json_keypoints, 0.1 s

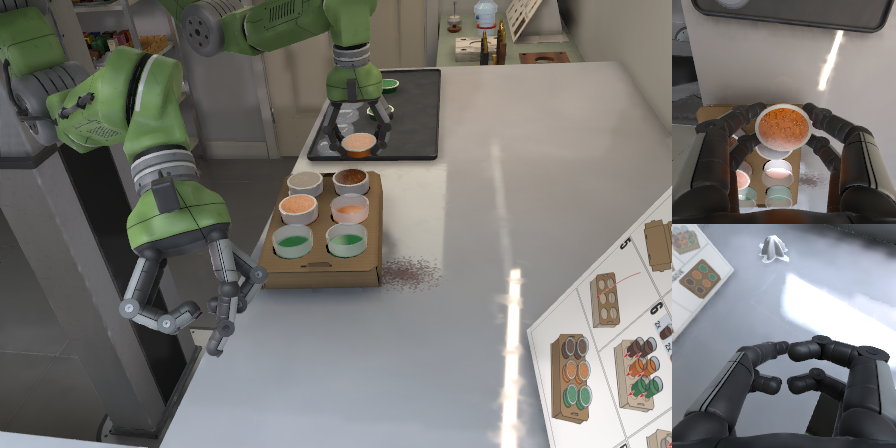R 411 -528 181, 35 -61 -71, -87 -50 0, 0, tips 0 0 147, 18 11 108, -18 11 108, -18 -11 108. L 463 25 98, 0 1 -100, 100 7 0, 39, tips 19 27 147, 18 -27 147, -18 -28 147, -18 27 146. Base. Camera 618 -856 545, -20 80 -56, 98 17 -9
{"right": {"points": [368.2, -454.9, 265.6, 419.3, -523.3, 180.7, 402.0, -533.3, 180.6], "thumb": [0.4, 0.0, 146.5], "index": [18.4, 11.2, 108.4], "middle": [-18.4, 11.2, 108.2], "ring": [-18.4, -11.3, 108.3]}, "left": {"points": [462.6, 24.1, 217.9, 492.2, 27.0, 98.0, 433.7, 23.0, 97.8], "thumb": [18.9, 27.3, 146.9], "index": [18.4, -27.3, 146.7], "middle": [-18.4, -27.7, 146.8], "ring": [-18.4, 27.4, 146.4]}, "base": [0.0, 0.0, 0.000]}

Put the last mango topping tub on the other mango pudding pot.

{"right": {"points": [368.1, -455.3, 265.5, 419.2, -523.6, 180.5, 401.9, -533.6, 180.5], "thumb": [0.5, -0.1, 146.6], "index": [18.4, 11.4, 108.6], "middle": [-18.4, 11.3, 108.4], "ring": [-18.4, -11.4, 108.2]}, "left": {"points": [463.6, -42.9, 218.2, 492.0, -40.9, 98.2, 435.1, -45.8, 98.3], "thumb": [18.9, 26.4, 146.8], "index": [18.4, -26.6, 146.6], "middle": [-18.4, -26.1, 146.6], "ring": [-18.4, 26.9, 146.4]}}
